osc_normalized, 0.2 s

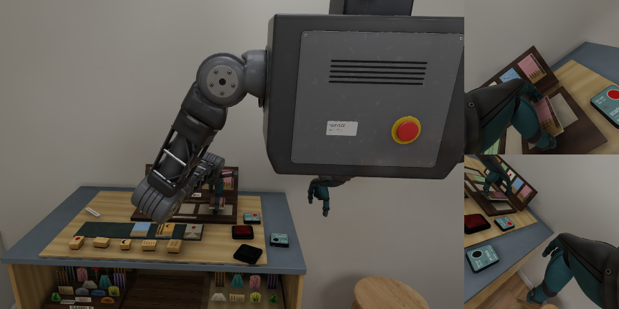R 394 -60 123, -1 0 -100, 94 34 -1, 53, tips 15 0 124, 15 93 125, 6 44 74, -10 40 66. L 514 296 66, 0 0 -100, -100 -1 0, 80, tips 15 0 124, 24 -95 125, 6 -95 125, -11 -43 56. Base. Camera -620 209 652, 95 3 -33, 4 -100 2

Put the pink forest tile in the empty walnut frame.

[0.000, 0.000, 0.000, 0.000, 0.000, 0.000, -0.11, 0.000, 0.000, 0.000, 0.000, 0.000, 0.000, 0.000, 0.000, 0.000, 0.000, 0.000, 0.000, 0.059, -0.154, -0.032, 0.013, -0.013, 0.016, -0.36, 0.000, 0.000, 0.000, 0.000, 0.000, 0.000, 0.000, 0.000, 0.000, 0.000, 0.000, 0.000, 0.000, 0.000, 0.000]
